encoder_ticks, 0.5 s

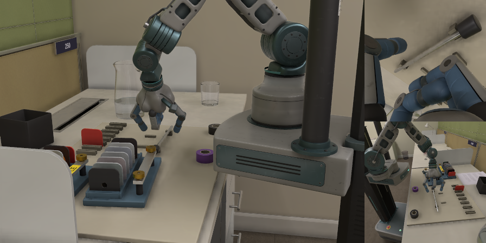R joints 76 -113 37 110 31 37 1, 451 -76 75, 13 -41 -90, 95 31 0, 80, tips 0 -50 158, -17 0 123, 0 50 157, 23 0 94. Torso joints 574. Base. Camera -241 1024 480, 47 -84 -29, -87 -48 -1
2909,763,2468,3304,2397,2473,2062,80,0,-50,158,-17,0,123,0,50,157,23,0,94,574,0,0,2048

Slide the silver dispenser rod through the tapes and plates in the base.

2910,762,2479,3310,2396,2456,2068,74,0,-43,158,-25,0,110,0,44,157,23,0,98,574,0,0,2048
